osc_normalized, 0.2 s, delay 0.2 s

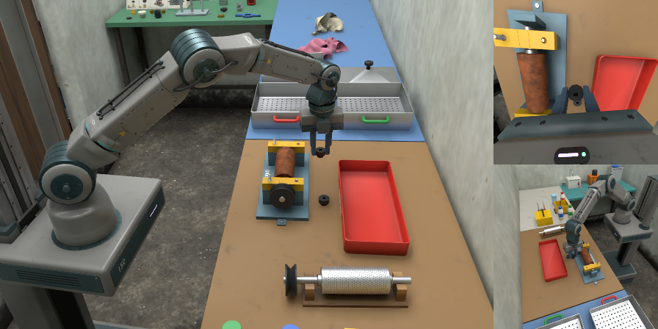R 592 361 969, 1 0 -100, 97 23 1, 28. Camera 646 -730 1647, -20 81 -55, 98 20 -5

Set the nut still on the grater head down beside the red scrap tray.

[0.018, -0.008, -0.144, 0.015, -0.005, -0.596, 1.00]
